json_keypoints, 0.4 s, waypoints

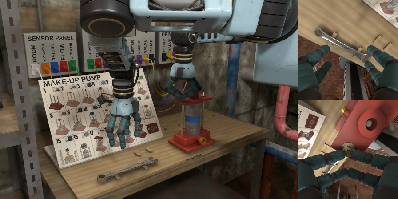R 383 12 202, 0 0 -100, -94 -35 0, 8, tips 19 -12 108, 19 13 108, -19 5 108, -19 -7 108. L 438 239 122, 1 -1 -100, 29 -96 1, 68, tips 18 43 131, 19 -42 131, -19 -42 131, -19 42 131. Base. Camera -110 757 464, 63 -73 -28, -76 -65 0
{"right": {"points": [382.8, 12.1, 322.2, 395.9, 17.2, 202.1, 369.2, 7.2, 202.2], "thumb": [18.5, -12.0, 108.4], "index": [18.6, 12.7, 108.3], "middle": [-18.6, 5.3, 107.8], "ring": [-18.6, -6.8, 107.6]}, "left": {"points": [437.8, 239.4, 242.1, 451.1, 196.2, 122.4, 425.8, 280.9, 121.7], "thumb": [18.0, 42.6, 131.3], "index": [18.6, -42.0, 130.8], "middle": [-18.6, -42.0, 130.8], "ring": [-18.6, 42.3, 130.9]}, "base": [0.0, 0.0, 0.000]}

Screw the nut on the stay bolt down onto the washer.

{"right": {"points": [401.1, 8.3, 321.6, 408.0, 1.6, 201.5, 393.6, 15.4, 201.6], "thumb": [18.5, -7.0, 105.5], "index": [18.6, 4.7, 103.5], "middle": [-18.6, -0.8, 103.8], "ring": [-18.6, -0.7, 103.6]}, "left": {"points": [437.8, 239.4, 242.0, 451.3, 196.5, 122.4, 425.7, 280.8, 121.7], "thumb": [18.1, 42.3, 130.9], "index": [18.6, -42.4, 130.8]}, "base": [-0.1, 0.0, 0.000]}
